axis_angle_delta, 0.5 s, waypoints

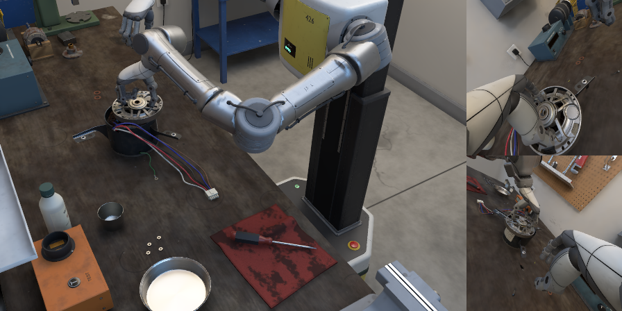R 514 -314 1069, 15 10 -98, 83 52 18, 39, tips 14 23 134, 25 78 136, 6 78 135, -12 79 131. L 619 -93 1010, 1 0 -100, -81 59 0, 43, tips 12 -10 131, 16 -91 132, 7 -47 80, -11 -43 71. Camera 959 1057 1810, -37 -66 -65, -87 49 0

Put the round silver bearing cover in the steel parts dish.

right position: 0.0 0.0 0.0; gripper: 3.9; thumb: 0.0 0.0 0.0; index: 0.0 0.0 0.0; ring: 0.0 0.1 0.0
left position: 0.0 0.0 0.0; gripper: 3.0; thumb: 0.2 -0.8 -0.9; index: 0.0 0.9 -0.9; middle: 0.0 0.0 0.0; ring: 0.0 0.0 0.0
